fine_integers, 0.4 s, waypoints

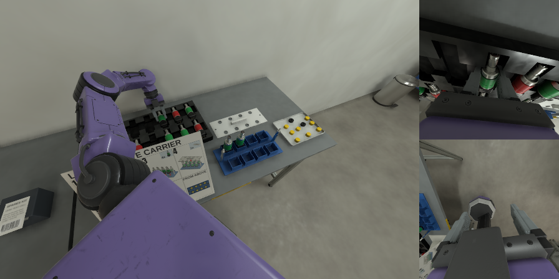R 459 -419 332, 0 0 -100, -33 -95 0, 94. L 390 615 41, -17 -35 -92, 90 -43 0, 37. Base. Head 38 56. Camera 106 44 667, 44 34 -83, 61 -79 0
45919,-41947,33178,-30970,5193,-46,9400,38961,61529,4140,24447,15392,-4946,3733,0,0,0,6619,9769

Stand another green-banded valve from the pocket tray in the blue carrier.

45910,-41956,33208,-30971,5193,-54,9400,44651,51363,14567,25682,19012,-1546,23,2,0,-3,6599,9767
